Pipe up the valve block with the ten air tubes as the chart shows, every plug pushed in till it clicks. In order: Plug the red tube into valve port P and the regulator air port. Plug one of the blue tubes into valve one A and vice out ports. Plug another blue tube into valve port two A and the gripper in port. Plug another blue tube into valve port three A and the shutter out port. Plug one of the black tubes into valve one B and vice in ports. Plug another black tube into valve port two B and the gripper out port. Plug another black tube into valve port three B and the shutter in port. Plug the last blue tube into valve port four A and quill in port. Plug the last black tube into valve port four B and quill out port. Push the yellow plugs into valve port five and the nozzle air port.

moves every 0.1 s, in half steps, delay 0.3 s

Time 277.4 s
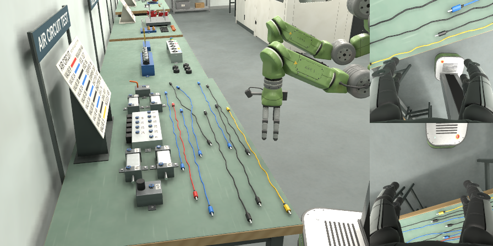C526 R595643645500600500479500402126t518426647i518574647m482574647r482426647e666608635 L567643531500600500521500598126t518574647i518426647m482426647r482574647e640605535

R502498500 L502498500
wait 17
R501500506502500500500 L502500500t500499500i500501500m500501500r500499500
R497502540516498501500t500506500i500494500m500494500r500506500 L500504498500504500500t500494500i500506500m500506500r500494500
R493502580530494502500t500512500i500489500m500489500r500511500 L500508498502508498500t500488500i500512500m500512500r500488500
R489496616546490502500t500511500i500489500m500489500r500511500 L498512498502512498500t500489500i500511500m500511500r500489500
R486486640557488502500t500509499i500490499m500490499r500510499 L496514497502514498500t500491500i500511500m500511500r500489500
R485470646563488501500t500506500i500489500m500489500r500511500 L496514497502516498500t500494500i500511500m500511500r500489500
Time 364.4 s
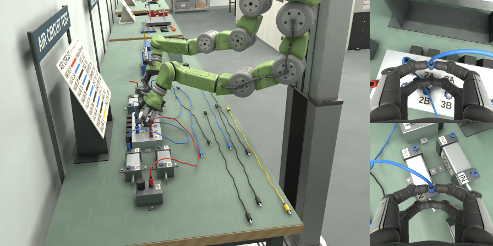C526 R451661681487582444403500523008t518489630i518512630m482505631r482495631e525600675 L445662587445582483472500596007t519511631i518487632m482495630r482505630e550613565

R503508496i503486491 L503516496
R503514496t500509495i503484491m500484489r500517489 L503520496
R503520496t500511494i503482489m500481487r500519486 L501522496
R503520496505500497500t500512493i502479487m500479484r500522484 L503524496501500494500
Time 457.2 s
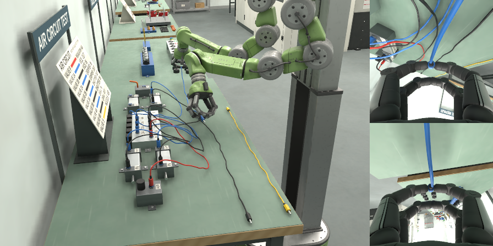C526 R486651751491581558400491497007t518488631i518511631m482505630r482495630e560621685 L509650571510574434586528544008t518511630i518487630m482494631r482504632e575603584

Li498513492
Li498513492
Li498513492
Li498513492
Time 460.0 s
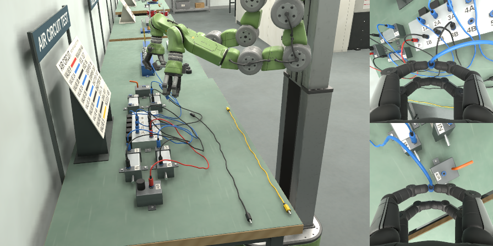C526 R452645712485598487406489531007t518488630i518512630m482505630r482495629e530604695 L478636590484592464515538591008t519511630i518487630m482495631r482504631e558600591

R448506427476508508500 L410524545520470536500i497527479
R448506427476508508500 L424536539520472536500
R448506429475508505500 L437550531518472536500
R456504439479508504500 L460554521513478529500
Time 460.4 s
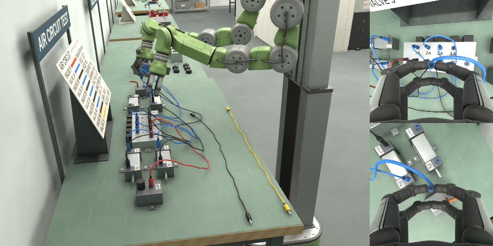C526 R437647693480592466408495540007t518488630i518512630m482505630r482495629e523602694 L455637601467590471481524595008t518511630i518487630m482495631r482504631e547599595

R470502454485506505500 L477546512510484522500
R483500472491504504500e491476496 L493530505506492513500e504518501
R496498487 L502512502503498507500
Rt500516489i500475481m500478482r500522483 L504502501t501484489i500526482m500526479r500473478
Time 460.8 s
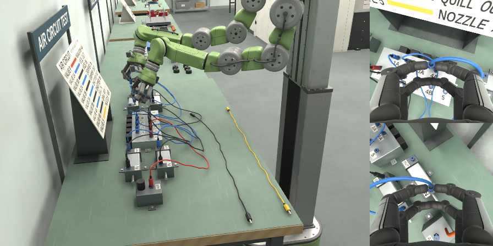C526 R425649678475585453411500546007t518488630i518512630m482505630r482495629e517600692 L440647608453584473458505591007t518511630i518487630m482495631r482504631e542602599

Rt500515489i500476482m500479483r500521484 Lt501487492i500521487m500522485r500478484
Rt500512492i500481487m500484488r500516489 Lt501491495i500515492m500517490r500483489
R500498498t500508495i500486492m500488493r500512493 Lm500516490
hold
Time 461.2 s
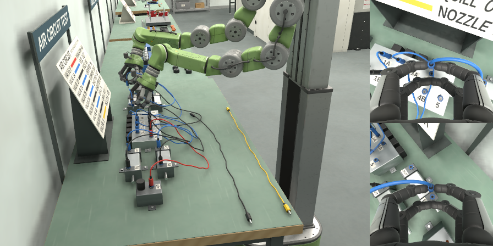C526 R423649674473582450412500547007t518488630i518512630m482505630r482495629e516597691 L439651609449582474454500589007t518511630i518487630m482495631r482504631e543605599

Lr500483489
hold
hold
hold
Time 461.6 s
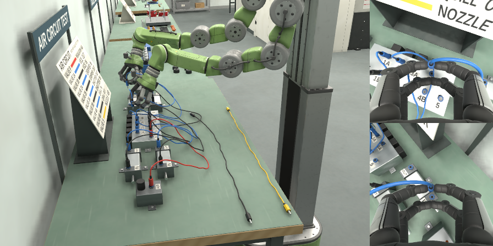C526 R423649674473582450412500547007t519488630i518511631m482505630r482495630e516597691 L438651609449582474454500589007t519511630i518487631m482494631r482504632e543605599

R504500501 L502500498
R505506505 L508508501
R508516512 L513516505
R509524516 L517524507
R511528516 L519530510
R508526510 L513528506
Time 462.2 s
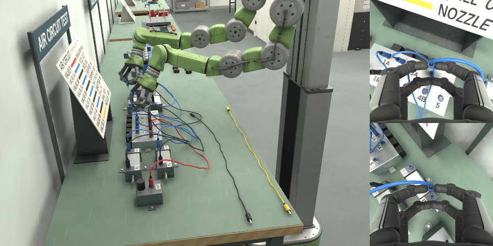C526 R423649675473582450412500547007t519488630i518511631m482505630r482495630e516597691 L439651609449582474454500589008t519511630i518487631m482494631r482504632e544605599

R506524503 L506524501
R500520498 L503522496
R503520496 L503520496
R503516496 L502516498
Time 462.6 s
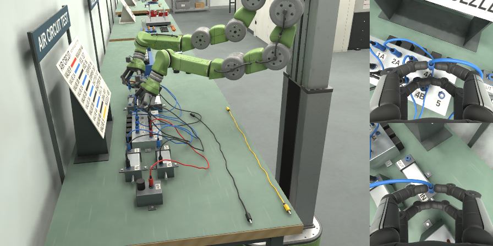C526 R425656678473582450412500547007t519488630i518511631m482505630r482495630e517599693 L442658612449582474454500589008t519511630i518487631m482494631r482504632e546608599

R504512499 L502514498
R504508499t500510494i500483489m500486490r500514490 Li500516491m500518488r500482487
Rt500512492i500481487m500483487r500517488 Lt499488493i500519489m500520486r500479485
Rt500514491i500478485m500481485r500519486 Lt499487491i500521486m500523483r500477482
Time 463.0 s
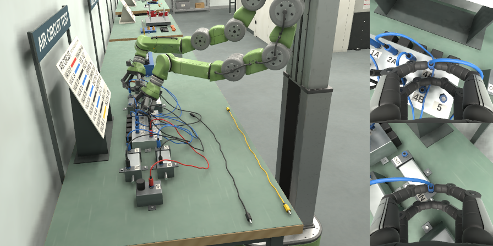C526 R424660678473582450412500547007t519488630i518512630m482505630r482495630e517600693 L442662611449582474454500589008t519511630i518487631m482494631r482504632e546609599

Rt500516490i500476483m500479483r500521484 Lt500485490i500523484m500525481r500475480
Rt500518488i500473479m500475479r500524480 L503506496t500482487i500527480m500528476r500472475
R505510497 L503512496i500528479m500529475r500471474
R503516496 L503518496
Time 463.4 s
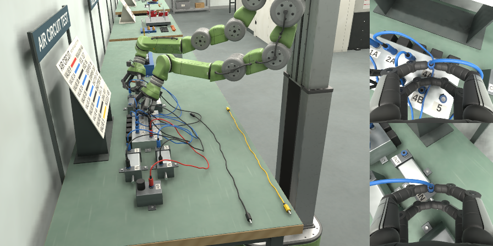C526 R424661678473582450412499547007t519488630i518512630m482505630r482495630e516600693 L442662612448582474454500589008t518511630i518487630m482494631r482504632e546609599

R503520496 L503520496
R503522496 L503522496
R503524496507500495500 L503524496504500491500
R505524497514500490500 L505526497508500481500
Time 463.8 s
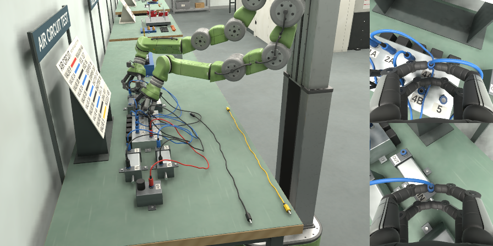C526 R424662678472582450412499547007t519488630i518512630m482505630r482495629e516600693 L442663612448581474454500589008t518511630i518487630m482495631r482504632e546609599

R504526499517500487500 L505528497510500477500
R502520498516500489500 L507528497511500476500
R504522499512500492500 L507528497508500481500
hold
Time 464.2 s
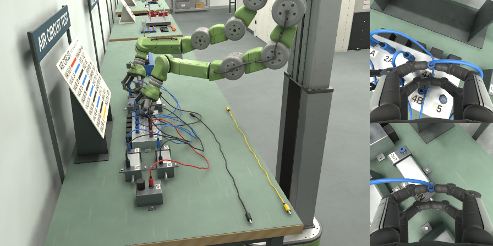C526 R424663678474584453412499547007t519488630i518512630m482505630r482495629e515600692 L442664612452584476454499589008t518511630i518487630m482495631r482504631e543607599

hold
R504524499505502493500 L506528499501502492500
R504526499508502491500 L506530499502502488500
R504528499510500492500 L506530499505500487500
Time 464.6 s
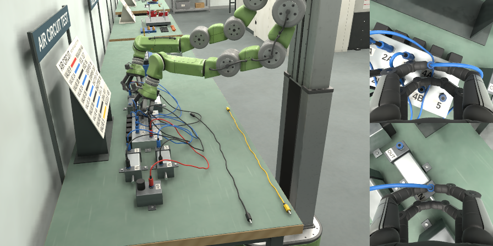C526 R424663679477588459412498547008t519488630i518512630m482505630r482495629e514598691 L442664612460589480454499589008t517511629i518487630m482495631r482504631e539604599

R504530499510500492500 L506532499505500487500
hold
R504530499
hold
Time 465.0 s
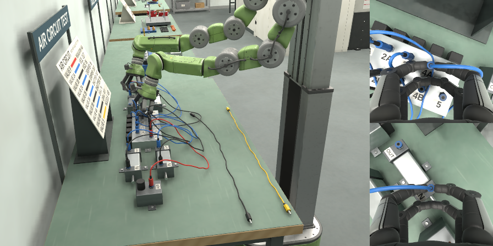C526 R424663679478590462412498547008t519488630i518512629m482505630r482495629e513597690 L442665612462591482454499589008t517511629i518487630m482495631r482504631e537603599

Rt499519488i500474482
hold
hold
hold
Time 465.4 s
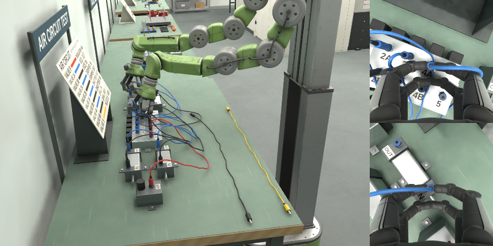C526 R424664679479591464412498547008t519487630i518511629m482505630r482495629e512597690 L442665612465592483454499589008t517511629i518487630m482495631r482504631e536602599

hold
hold
hold
R504516499500500498500t501517489i500477486m500478483r500522483 L504518499500500498500i500528480m500529476r500471475
R504506499500500500500t500507496i500489495m500490494r500510494 L502508498500500500500t501485491i500524485m500523482r500477481
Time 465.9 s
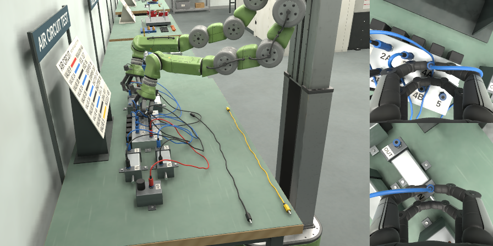C526 R424664679479591464412498548008t518487630i518511628m482505630r482495629e512597690 L442665612465592483454499589008t517511630i518487630m482495631r482504631e536602599

R504502499t500499500i500499500m500499500r500501500 L502504498t501494496i500511494m500508493r500493492
R502500498t499499500i500501500m500501500r500499500 L502502498t501503500i500499500m500493499r500509499
Rt500498500i500502500m500501500r500499500 Lt500505501i500497500m500489500r500512500
R504496499t500498500i500502500m500502499r500498499 L502498498t500506501i500496501r500512501
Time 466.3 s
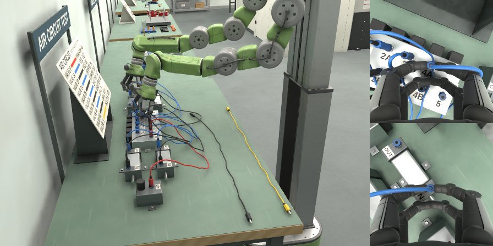C526 R424664679478591464412498548008t518487630i518511629m482505630r482494630e514598690 L442665612465592483454499589008t518511630i518487630m482495631r482504631e537602598

R505484497t500496500i500504500m500503499r500497499 L502486498t500504501m500494501r500509501
R505474497 L504474499t500501500i500498500
R505470497t500499500m500506500r500494500 L505472497r500500501
R507474497t501506500i500499502m500498501r500502501 L505476497t500495500i500502500m500503500r500497500
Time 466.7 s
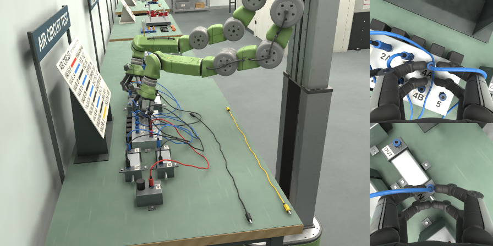C526 R424663679479591464412499548013t518484630i518513629m482507630r482492630e514598689 L442665612466592483454499589016t518516631i518484631m482485630r482515630e537602598

R505482497t501508500i500497502m500496501 L503484496t500494500i500505500m500505500r500495500
R502492498t500507500i500496501 L502490498m500505500r500494499
R502496498t500505500i500495500m500495500r500505500 Lt500497500i500505500m500505500r500495500
Rt500504500i500495500m500495500r500505500 Lt500497500i500505500m500505500r500495500
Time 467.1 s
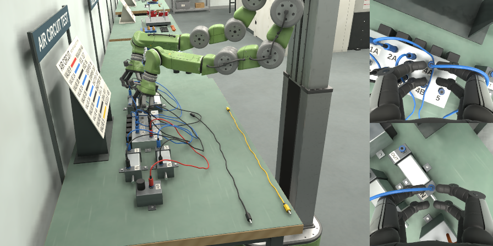C526 R425658679479591464412498548016t518483631i518516630m482511630r482488630e515597689 L442660612465592483454499589016t518515631i518484630m482484631r482517631e538601598

Rt500504500i500495500m500494500r500505500 Lt500497500i500505500m500505500r500495500
Rt500504500i500495500m500494499r500506499 L503498496t500497500i500505500m500505500r500495500
Rt500504500i500494500r500507499 Lt500499500i500500499m500505500r500495500
R502500498t500505499i500494499r500507498 L502500498t500501500m500505500r500495500
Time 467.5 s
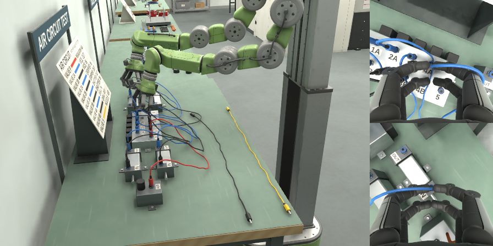C526 R425657679479591464412498548002t519492631i518510631m482506632r482493632e515596689 L442659612466592483454499589003t518509631i518490631m482491631r482510631e538601598

R502506498t500505496i500492495m500490493r500509494 L502506498t500501499i500500499m500506499r500494499
R502512498t500512491i500481487m500479484r500520485 L502512498r500493499
R502518498t500518485i500473478m500471474r500528475 L502514498t500495497i500506497m500508494r500492494
R504522501t500520484i500471475m500469472r500529473 L502514500i500507496m500509493r500492493
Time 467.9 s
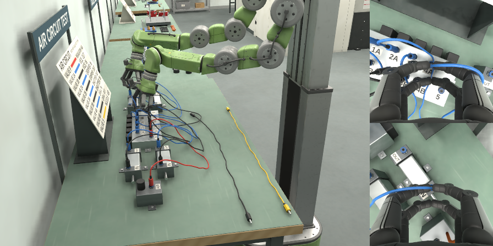C526 R425657679479591464412498548000t519493632i518509633m482506634r482494634e515596689 L442659612465592483454499589003t518509631i518490631m482494632r482507632e538601598

R504528501i500471476m500470474r500529475 L502518500i500507496r500491493
R504534501 L502524498t500494498i500508496m500510494
R506538501 L504528499t500494498i500509496m500510494r500489494
R506544503 L504532499t500493497i500510495m500511493r500489493
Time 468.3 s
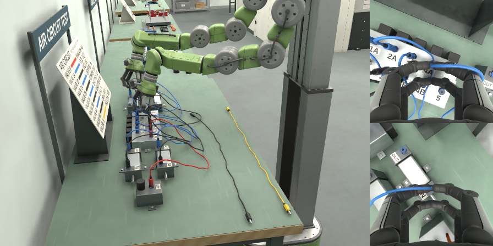C526 R425657679477590463412497547000t519493631i518509631m482504632r482495631e515597689 L442660612465592483454498589003t518509630i518490630m482495631r482506631e538601598

L504534499499500496500
Li500512495m500513492r500487492
R506542501
Lt500492497i500513494m500514490r500486491
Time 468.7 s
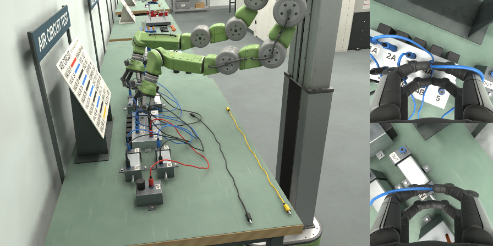C526 R425658679476590463412496547001t519493630i518509631m482504632r482495632e514597690 L443660612463591483454498589003t518509629i518490629m482495631r482506631e538601598

Lt500491497i500514494m500515490r500485490
Lt500491496i500515493m500516489r500484489
R506540501501500494500t499519487i500471478m500471474r500528475 L503530496
R504528499501500496500t499513491i500478485m500479482r500521483 L503522496500500498500t500494497i500510495m500510492r500490492
R504514499500500498500t500501498i500493495m500497494r500504494 L502512498500500500500t500502500i500501499m500498497r500501497
R502504498t500492501i500505500m500510499r500491499 L502504498501500496500t500507502i500495501m500490499r500509499
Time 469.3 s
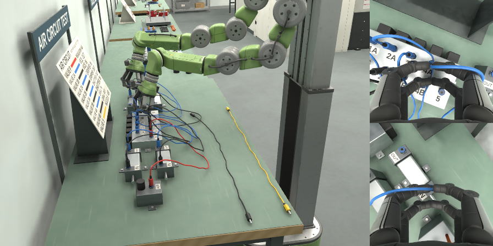C526 R425658679476590463412496547001t519493629i518510631m482504632r482495632e514597690 L443660612463591483454498589003t518509629i518490629m482495631r482506631e538602598

R504496499502500498500t500491502i500508501m500511500r500489500 L502496498501500492500t500507502i500493502m500489500
R505490497t500491502i500509502r500491501 L504494499502500490500t500508503i500492503r500507501
Rt500497501i500505501 L505496497502500490500t500503501i500493503m500496501
Rt500500499i500501500m500502500 L505502497503500492500i500497502
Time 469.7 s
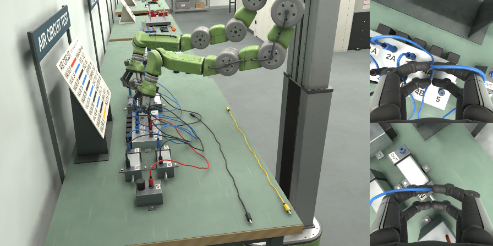C526 R424658679476590463412496548006t518488630i518510629m482509630r482491630e516598690 L442661612464592483454498589007t518512629i518489628m482490630r482511629e539602598

L503508496503500494500t500499500i500500501
Rt500501500 L503512496501500496500i500501500
L502512498i500502499
hold
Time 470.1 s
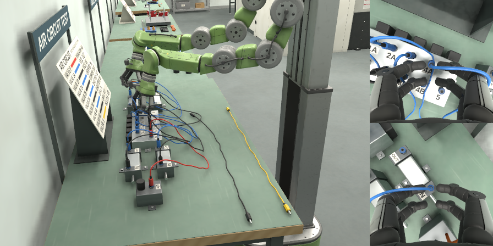C526 R425657679476590463412496547017t518483631i518517631m482516631r482484630e516598689 L443661612469594485454500589019t518517631i518482631m482484631r482515630e536600598

hold
Lt500497500i500503500m500503500r500498500
Lt500495500i500505500m500505500r500495500
Lm500505500
Lt500501500i500502500m500505500r500495500
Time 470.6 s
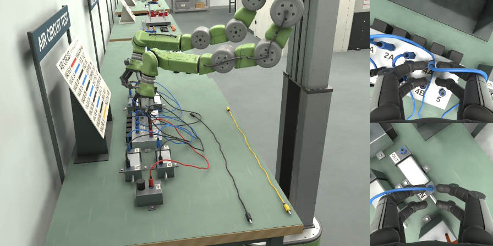C526 R425657679476590463412496547016t518484631i518516631m482516631r482484630e516598689 L443663612471594485454500589016t518516631i518484630m482484631r482516630e535599598

Li500500499m500505500r500495501
Lm500505500
Lm500505500r500495500
Lm500505500r500494499
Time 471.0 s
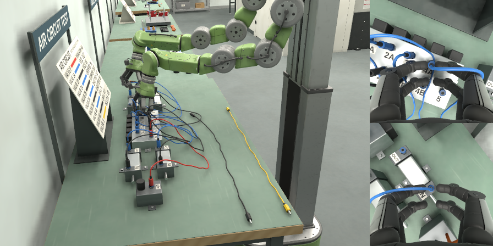C526 R425657679476590463412496547016t518484631i518516631m482516631r482484630e516598689 L443663612471594485454500589010t518513631i518487631m482489631r482511630e535599598

Lm500506499r500494499
Lm500506499r500493499
Lt500492496i500510495m500512492r500488492
Lt500485491i500520487m500522482r500478482
Lt500480487i500527480m500529473r500472473
Li500526481m500528475r500472475
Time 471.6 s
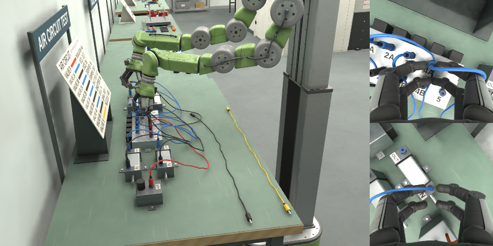C526 R425657679476590463412496547016t518484631i518516631m482516631r482484630e516598689 L443663612471594485454500589012t518515631i518486630m482494633r482506633e535599598

hold
Li500527480
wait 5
L503496496
L503492496
L502488498
L502484498
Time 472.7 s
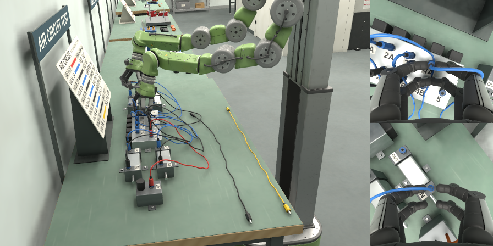C526 R425657679476590463412496547016t518484631i518516631m482516631r482484630e516598689 L443663612471594485454500589007t518511630i518488630m482495631r482505631e535599598

L502482498t500481486i500528479m500528476r500471476
R504498499 L502482498
L502486498
L504494499
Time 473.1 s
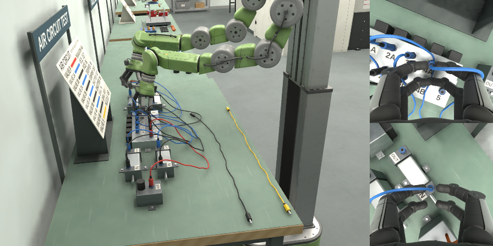C526 R424657679476590463412496547016t518484631i518516631m482516631r482484630e516598689 L443661612471594485454500589007t518511631i518488630m482495631r482505631e535599598

hold
hold
L503500505
L504500513
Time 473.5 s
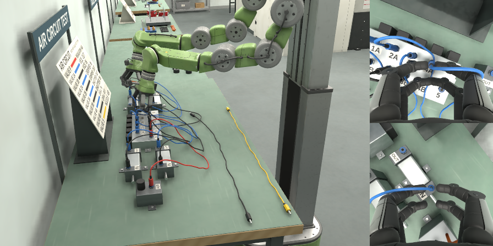C526 R425657679476590463412496547016t518484631i518516631m482516631r482484630e516598689 L443659612471594485454500589007t518511631i518488630m482495631r482505631e535598598

L505500519
L506502521
L509504520
L509504520
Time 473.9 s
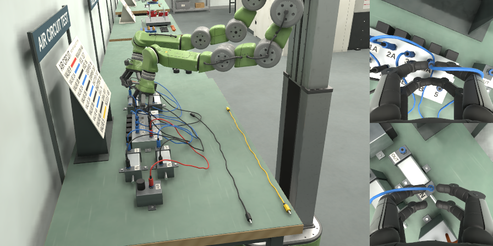C526 R425657679476590463412496547016t518484631i518516631m482516631r482484630e516598689 L443659614471594485454500589007t518511631i518488630m482495631r482505631e535598599

L509502518
L506500513
L505498507
L502496498
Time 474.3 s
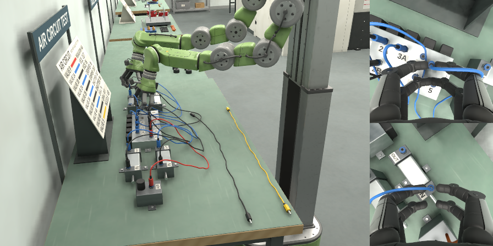C526 R425658679476590463412496547016t518484631i518516631m482516631r482484630e516598689 L444660619471594485454500589007t518511631i518488630m482495631r482505631e535598601

L501494486
L498490475
L498488469
L496486467
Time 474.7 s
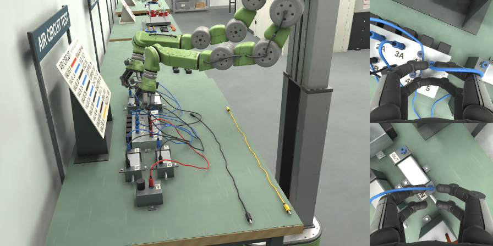C526 R425657679476590463412496547016t518484631i518516631m482516631r482484630e516598689 L444660620471594485454500589007t518511631i518488630m482495631r482505631e535598602

L497488473
L500492480
L502496488
L503498494
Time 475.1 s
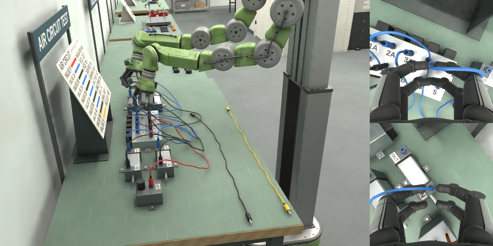C526 R425657679476590463412496547016t518484631i518516631m482516631r482484630e516598689 L443658614471594485454500589007t518511631i518488630m482495631r482505631e535598599

hold
hold
hold
hold
hold
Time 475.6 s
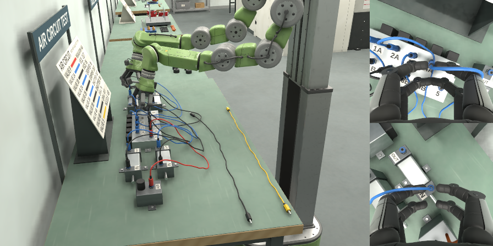C526 R425657679476590463412496547016t518484631i518516631m482516631r482484630e516598689 L443657612471594485454500589007t518511631i518488630m482495631r482505631e535598598

hold
L503496496
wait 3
L505500493
L508502487
L508506489
L505508493
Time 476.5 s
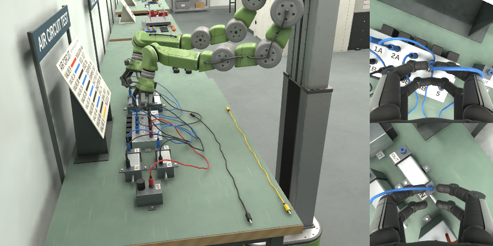C526 R425657679476590463412496547016t518484631i518516631m482516631r482484630e516598689 L443657611471594485454500589007t518511631i518488630m482495631r482505631e535598598

L505510497
L502508498
hold
hold
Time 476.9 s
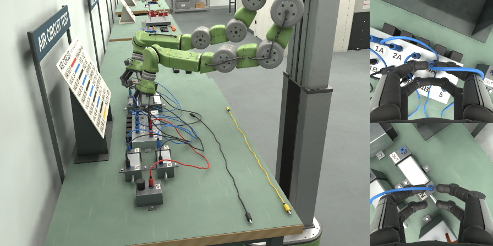C526 R425657679476590463412496547016t518484631i518516631m482516631r482484630e516598689 L444659610471594485454500589007t518511631i518488630m482495631r482505631e536599597

L502498502
L499498506
L499500508
L499500506
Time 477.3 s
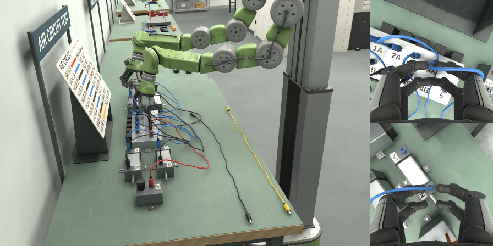C526 R425658679476590463412496547016t518484631i518516631m482516631r482484630e516598689 L444660610471594485454500589007t518511631i518488630m482495631r482505631e536599597

L501500504
L502498500
L502502498
L502506498
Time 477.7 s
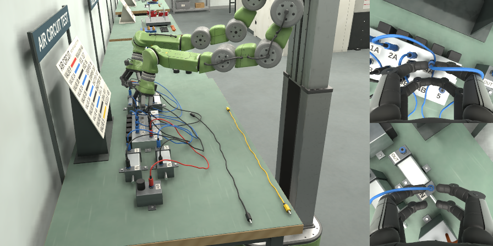C526 R425658679476590463412496547016t518484631i518516631m482516631r482484630e516598689 L443660612471594485454500589007t518511631i518488630m482495631r482505631e535598598

L502508498
L504508499
L504508499
hold
